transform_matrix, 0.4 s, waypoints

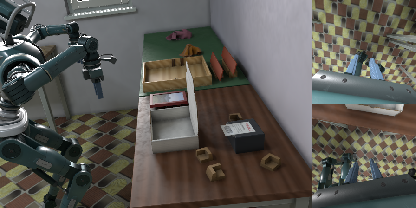R 323 -442 227, 0 0 -100, 0 -100 0, 32. L 360 279 154, 1 0 -100, 42 -91 0, 32. Base. Camera 151 -1625 747, 29 84 -46, 92 -38 -12
right matrix: 1.000 0.000 0.001 0.323 0.000 -1.000 0.002 -0.442 0.001 -0.002 -1.000 0.227; gripper: 0.032
left matrix: 0.906 0.422 0.009 0.360 0.422 -0.906 0.001 0.279 0.008 0.003 -1.000 0.154; gripper: 0.032
base: 0.000 0.000 0.000

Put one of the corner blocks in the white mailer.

right matrix: 1.000 0.000 0.000 0.323 0.000 -1.000 0.002 -0.443 0.000 -0.002 -1.000 0.227
left matrix: 0.907 0.422 0.008 0.360 0.422 -0.907 0.001 0.278 0.008 0.002 -1.000 0.154
base: 0.029 -0.033 -0.033
